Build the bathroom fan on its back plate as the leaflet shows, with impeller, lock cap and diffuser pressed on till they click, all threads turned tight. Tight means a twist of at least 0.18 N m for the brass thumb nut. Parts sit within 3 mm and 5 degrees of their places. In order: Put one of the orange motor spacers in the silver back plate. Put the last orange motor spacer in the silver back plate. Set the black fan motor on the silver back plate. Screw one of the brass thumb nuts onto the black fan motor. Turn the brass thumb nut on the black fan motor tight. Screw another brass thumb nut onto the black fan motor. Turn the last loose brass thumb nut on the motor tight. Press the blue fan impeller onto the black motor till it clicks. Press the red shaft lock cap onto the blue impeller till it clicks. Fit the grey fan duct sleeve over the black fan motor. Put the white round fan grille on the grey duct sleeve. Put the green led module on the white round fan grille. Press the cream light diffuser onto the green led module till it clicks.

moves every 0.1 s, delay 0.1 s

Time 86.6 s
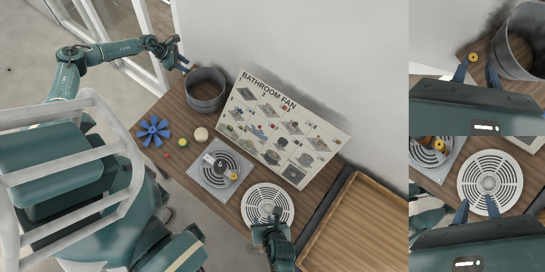C568 R539747276494588547600502509037e533667182 L474756440564577502504500400039e388683393

L512506503
hold
hold
hold
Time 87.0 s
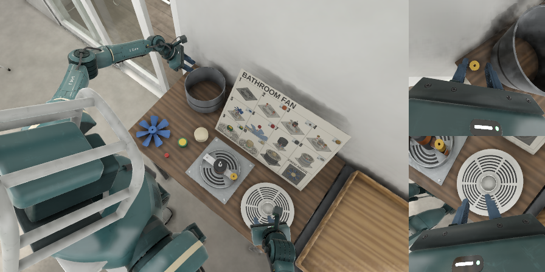C568 R539747276494588547600502509037e533667182 L478758441563577503504500400039e392685393

L502505500
L504511501
L504514501
L503514501501500500500
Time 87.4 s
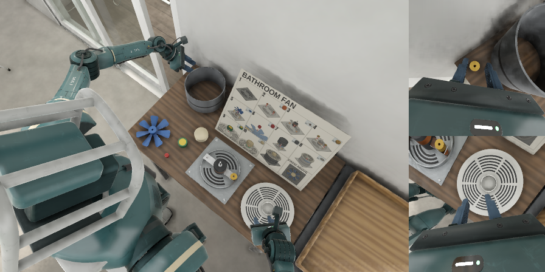C568 R539747276494588547600502509037e533667182 L479761441563577503504500400039e395687393

L502512500
L500510500
L500506501
hold
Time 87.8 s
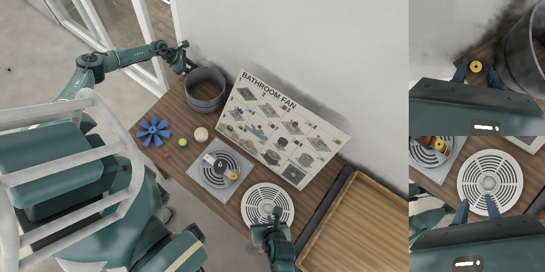C568 R539747276494588547600502509037e533667182 L480765441563577503504501400039e397690392

L500500500
L499500500500500500461
L499500500
hold
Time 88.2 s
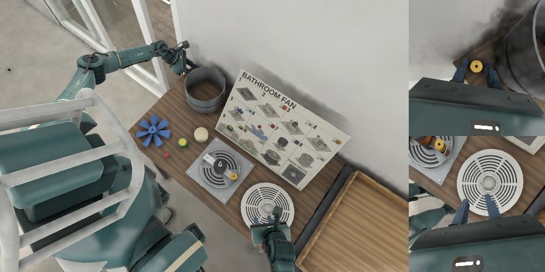C568 R539747276494588547600502509037e533667182 L480766441563577503504501400031e397690392

hold
hold
hold
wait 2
L498493500
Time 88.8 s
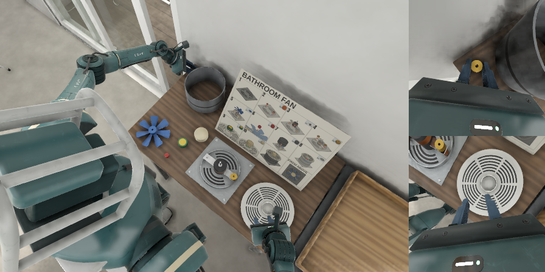C568 R539747276494588547600502509037e533667182 L480766441563577503504501400025e397690392

L495485499
L485478497
L475476493
L464479485
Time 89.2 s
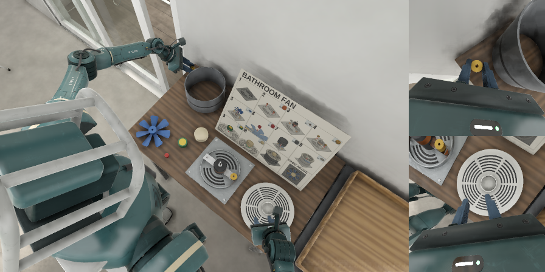C568 R539748276494588547600502509037e533667182 L473757440563577504504502400025e387684393

L459485477
L462490466
L469494456499501500500
L477496450499502500500
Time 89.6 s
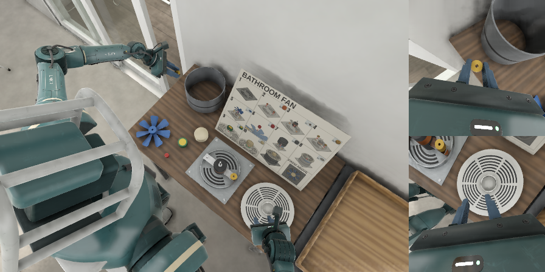C568 R539747276494588547600502509037e533667182 L458752425564577504504501400025e366675389

L484497448499504500500
L492498445500506500500
L498498444500507500500
L506497445499507500500
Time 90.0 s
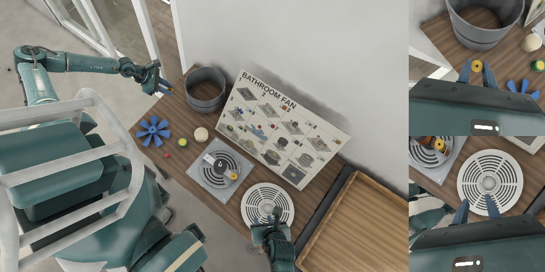C568 R539747276494588547600502509037e533667182 L455751401564577499497501400025e358670385

L513497446499508500500
L521498447500509500500e515507507
L525498449500509500500
L527497451500508500500
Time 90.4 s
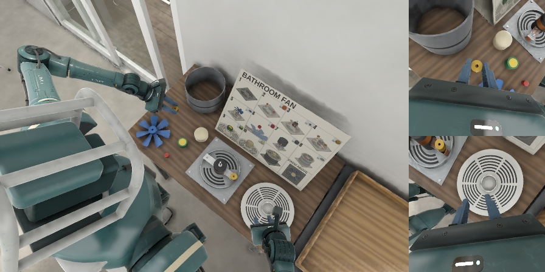C568 R539747276494588547600502509037e533667182 L464750379563577490484501401025e363673387

L527498452500508500500
L528498452500508500500
L528498452500508500500
L528497452500508500500
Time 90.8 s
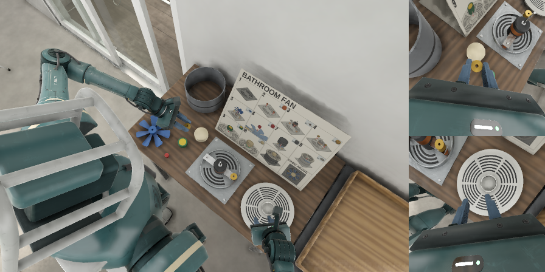C568 R539747276494588547600502509037e533667182 L478749358561577483472501404025e376683391

L528497452500508500500e541522501
L528498453500506500500e544523497
L526500457500504500500e542523493
L518509469e529520492
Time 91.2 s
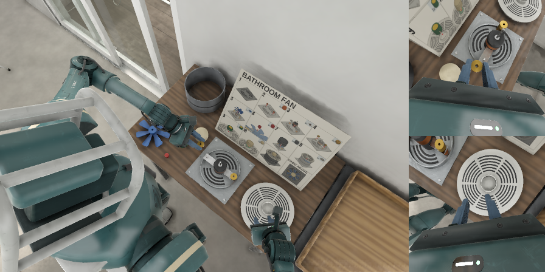C568 R539747276494588547600502509037e533667182 L491748339560577477463501407025e395693390

L510516483
L503516493
L501510499
L500505500500501500500
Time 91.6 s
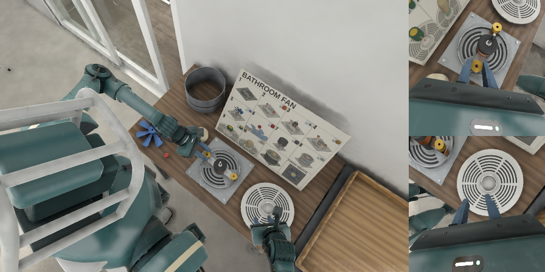C568 R539747276494588547600502509037e533667182 L494754334560577477463501407025e399698388

hold
hold
L500502500499500500500
L500504501
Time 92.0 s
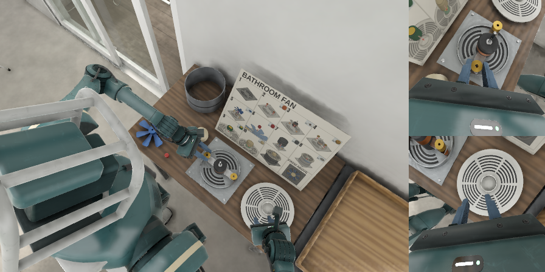C568 R539747276494588547600502509037e533667182 L494755334559577476462500407025e399698388

L500505501
L500505500
L500505499
L500505500500501499500
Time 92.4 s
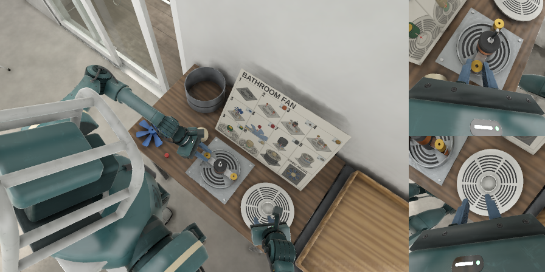C568 R539747276494588547600502509037e533667182 L494757334559577476462500407025e399699387

L500504500500508500500
L500503499500515500500
L499503499500518500500
L499503499500518501500
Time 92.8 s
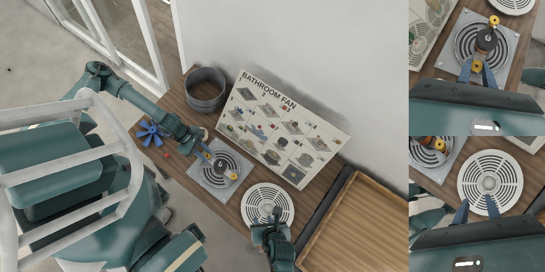C568 R539747276494588547600502509037e533667182 L494757334555576465446500416025e402693390

L499503499501518501500
L500503499501519500500e518482505
L499503500501519500500
L499503500501519500500
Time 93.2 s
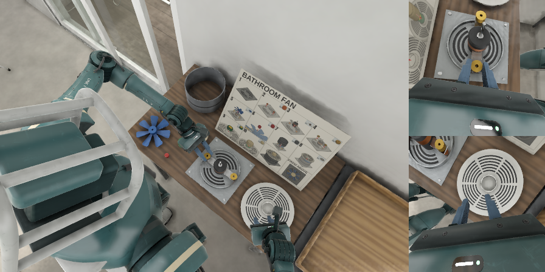C568 R539747276494588547600502509037e533667182 L493757334543576451425500434025e408686393

L499503500501519500500
L499502500501519500500
L499502500501519500500
L499502500501518500500
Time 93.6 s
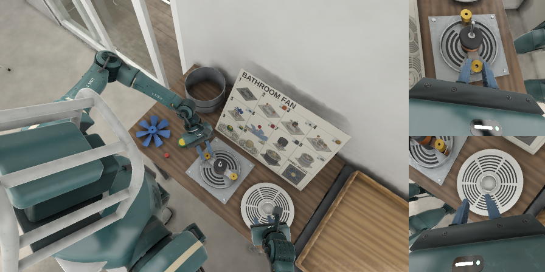C568 R539747276494588547600502509037e533667182 L493758334527576441409500458025e413687392

L500502500500511500500
L500502500
hold
hold
L500502500501500500510
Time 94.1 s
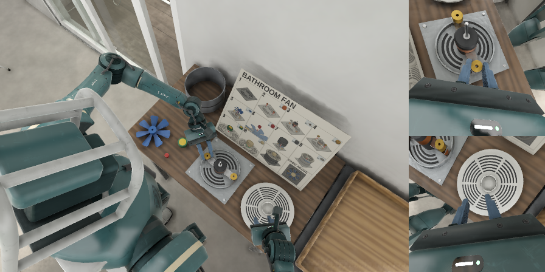C568 R539747276494588547600502509037e533667182 L493758334522576439406500467025e415688391

hold
hold
hold
L499500500504500501500
